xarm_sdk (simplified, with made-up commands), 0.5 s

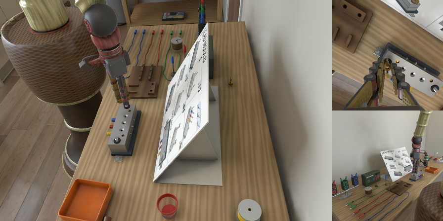R 457 -331 94, -1 1 -100, 63 -78 -1, 14. Camera 788 -915 672, -22 67 -71, 97 21 -10
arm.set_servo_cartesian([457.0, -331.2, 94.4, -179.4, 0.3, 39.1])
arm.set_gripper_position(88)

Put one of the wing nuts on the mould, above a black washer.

arm.set_servo_cartesian([458.2, -329.3, 87.1, -179.4, 0.3, 39.1])
arm.set_gripper_position(45)
